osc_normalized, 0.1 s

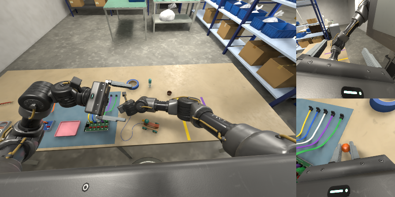R 562 157 39, 58 38 -72, 55 -84 0, 24. L 334 63 402, -18 -98 -7, -92 19 -35, 110. Base. Head -3 54. Camera 124 -3 707, 59 -4 -81, -6 -100 0

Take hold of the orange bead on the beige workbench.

[0.042, -0.048, 0.098, 0.012, -0.016, 0.035, 0.99, 0.000, 0.000, 0.000, 0.000, 0.000, 0.000, -1.00, 0.000, 0.000, 0.000, 0.000, 0.000]
